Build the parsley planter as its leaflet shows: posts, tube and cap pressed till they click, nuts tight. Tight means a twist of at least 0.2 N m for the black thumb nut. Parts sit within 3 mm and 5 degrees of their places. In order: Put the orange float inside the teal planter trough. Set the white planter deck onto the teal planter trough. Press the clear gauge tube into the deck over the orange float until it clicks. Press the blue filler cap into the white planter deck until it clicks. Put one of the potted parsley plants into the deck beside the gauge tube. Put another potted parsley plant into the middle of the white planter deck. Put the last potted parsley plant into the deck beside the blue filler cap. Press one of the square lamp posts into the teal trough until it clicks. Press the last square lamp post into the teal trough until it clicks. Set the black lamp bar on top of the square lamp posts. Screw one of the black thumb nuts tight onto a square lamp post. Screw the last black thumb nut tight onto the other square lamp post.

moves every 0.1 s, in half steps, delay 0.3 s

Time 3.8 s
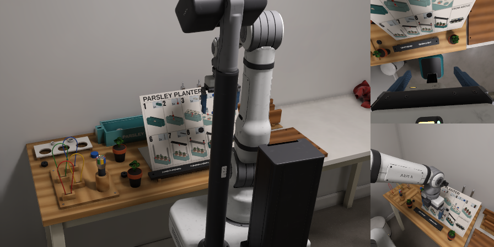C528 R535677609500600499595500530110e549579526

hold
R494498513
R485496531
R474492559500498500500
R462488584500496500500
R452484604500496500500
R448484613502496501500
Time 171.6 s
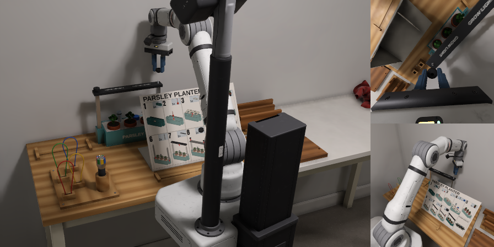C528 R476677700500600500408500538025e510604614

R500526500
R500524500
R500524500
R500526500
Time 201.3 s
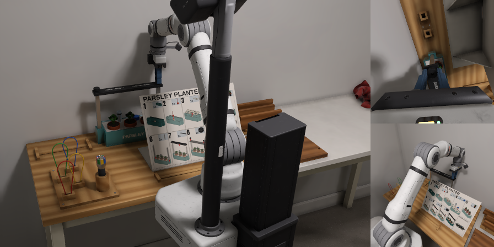C528 R476688699500600500513500401025e509606615

R500500500500492500500
R500500500500452500500
R501500498500410500500
R501500498501388498500
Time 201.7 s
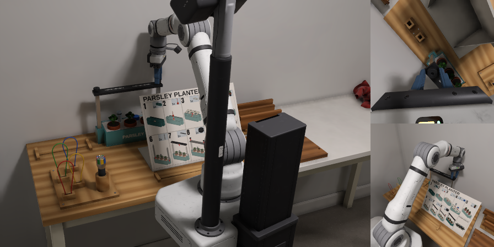C528 R476688699500600500482500402035e509606615

R500498500500384497500
R498498499500384497500
R500500500500384500500
R501500498500382500500
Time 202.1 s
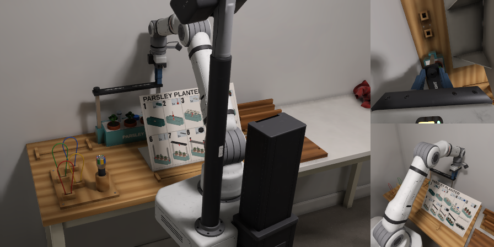C528 R476688699500600500534500406035e509606615

R501500498500382500500
R500500500500384497500
R500500500501384498500
R500500500501382498500
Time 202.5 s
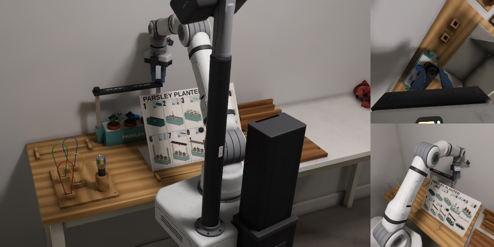C528 R476688699500600500593500463035e509606615

R500498500500382500500
R500498500498384499500
R500500500500384497500
R500500500501384498500
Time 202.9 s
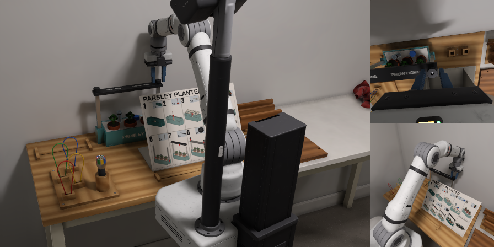C528 R476688699500600500589500545035e509606615

R500498500500384500500
R501498498500384500500
R500500500501390498484
R500500500501430498500
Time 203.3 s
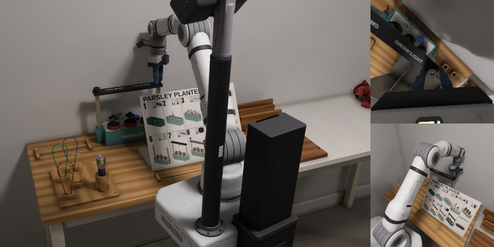C528 R475688699500600500526500597035e509606615

R500500500500472500500
hold
hold
R501500498500502500493
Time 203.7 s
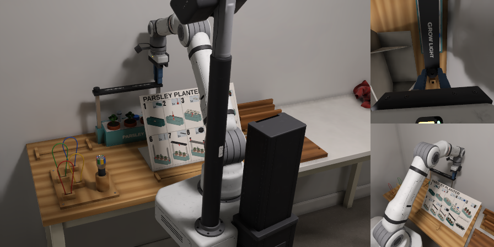C528 R476688699500600500456500590026e509606615

R501500498500500500504
R500500500500500500500
hold
hold
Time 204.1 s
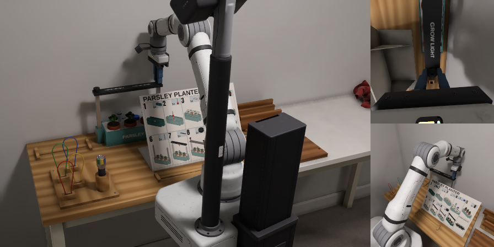C528 R476688699500600500454500589025e509606615

hold
R500500500500544500500
R500500500500588500500
R500500500499608502500
R500500500500608503500
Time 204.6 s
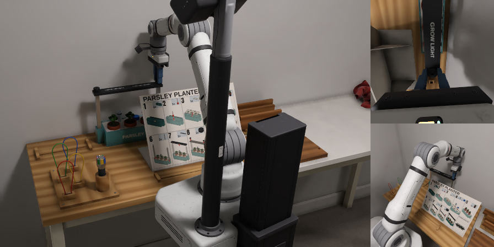C528 R476688699500600500456500590025e509606615

R501500498502608501500
R501500498500608500500
R500500500499608502500
R500500500499610502500
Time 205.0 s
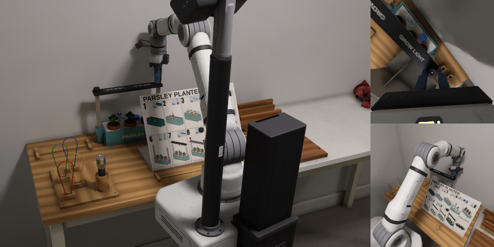C528 R476688699500600500531500595025e509606615

R500500500499610502500
R500500500499608502500
R501500498500608503500
R501500498500610503500
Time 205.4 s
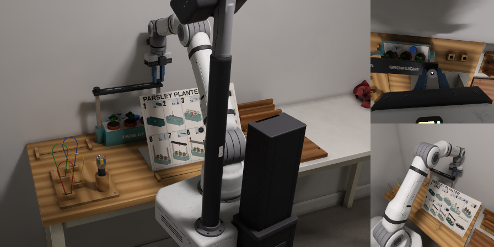C528 R476688699500600500589500545025e509606615

R500500500499610502500
R500500500499606502500
R502500501500594500500
R502498501500584500500
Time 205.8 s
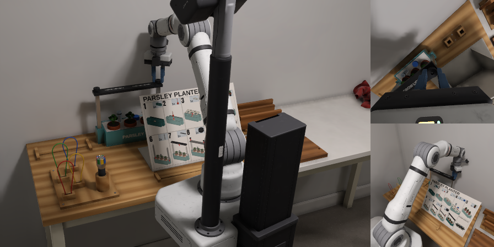C528 R476688699500600500595500469025e509606615

R500498500500576500500
R500498500502574501500
R500500500502574501500
R500500500500574500500
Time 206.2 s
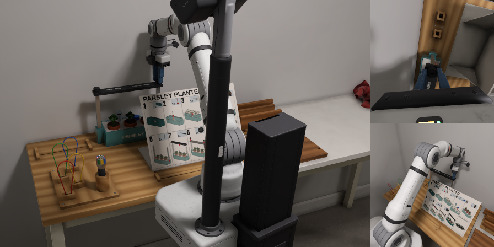C528 R476688699500600499557499418026e509606616

R500500500499574502500
R498500499502570501500
R500500500502546501500
hold
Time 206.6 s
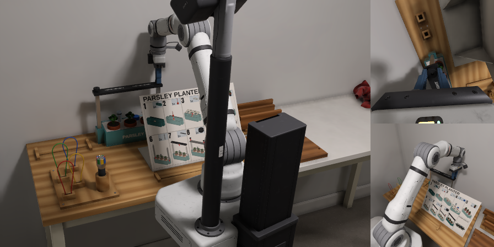C528 R476688699501600500509499400026e509606615

hold
hold
R500498500500500500511
hold
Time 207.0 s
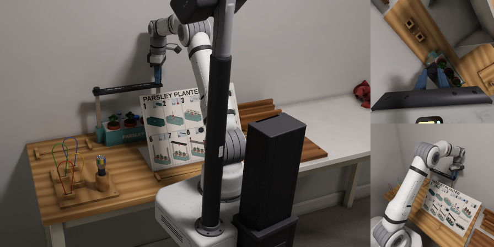C528 R476688699500600500482500402025e509606615

hold
R501500498
hold
hold
hold
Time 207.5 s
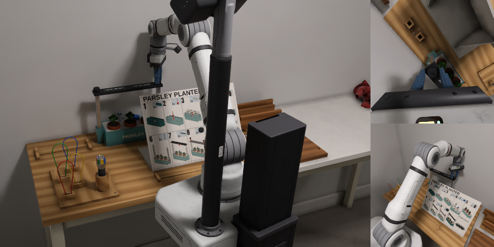C528 R476688699500600500482500402036e509606615

hold
R500498500500500500483
hold
R500500500
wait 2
R500500500500500500493
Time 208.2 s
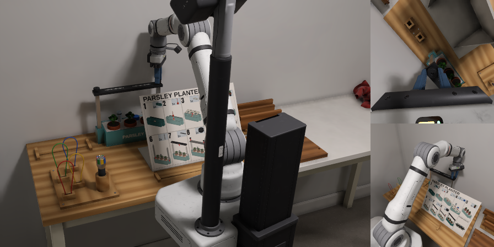C528 R476688699500600500482500402026e509606615

R500500500500504500504
R500500500500512500500
R500500500500514500500
hold
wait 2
